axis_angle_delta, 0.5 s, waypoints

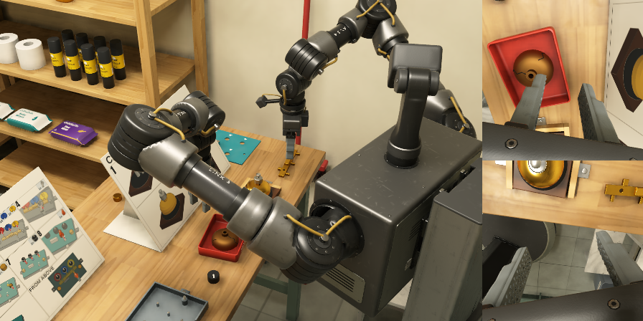R 448 -131 1031, 1 0 -100, 66 -75 0, 70. L 483 177 992, 0 0 -100, 100 4 0, 36. Base. Camera -363 864 1929, 57 -57 -59, -71 -71 -1

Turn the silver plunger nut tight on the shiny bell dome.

done
